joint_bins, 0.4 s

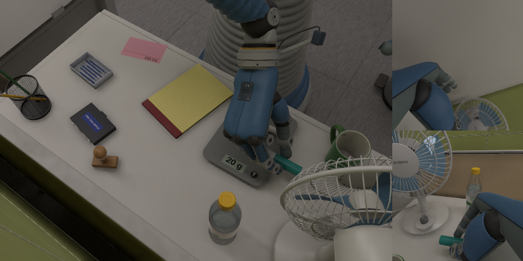R joints 96 28 42 105 25 60 -7, 741 -186 76, 37 38 -85, 69 -72 -3, 6, tips 26 51 198, 29 95 200, 11 71 103, -19 67 92. L joints 106 7 19 116 -13 89 81, 725 69 289, 63 -77 4, -76 -61 23, 154, tips 27 17 196, 37 -167 199, 7 -168 200, -22 -169 194. Torso joints 333. Camera 1070 -413 826, -50 6 -86, 17 99 -3

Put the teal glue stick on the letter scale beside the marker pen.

126 151 117 160 99 142 140 0 128 131 127 129 126 127 128 129 127 128 128 128 126 128 128 126 128 128 128 255 128 128 128 128 128 128 128 128 128 128 128 128 131
